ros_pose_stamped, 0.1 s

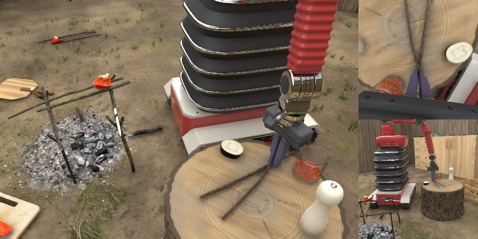R 117 514 314, 0 0 -100, 26 -97 0, 7. Camera 536 1009 968, -18 -74 -65, -97 24 1
pose: {position: {x: 0.1172, y: 0.5139, z: 0.3136}, orientation: {x: 0.991, y: 0.131, z: 0.000, w: 0.002}}
gripper: {position: 0.0069}

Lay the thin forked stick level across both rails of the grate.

pose: {position: {x: 0.1175, y: 0.5149, z: 0.3355}, orientation: {x: 0.991, y: 0.131, z: 0.001, w: 0.002}}
gripper: {position: 0.0002}
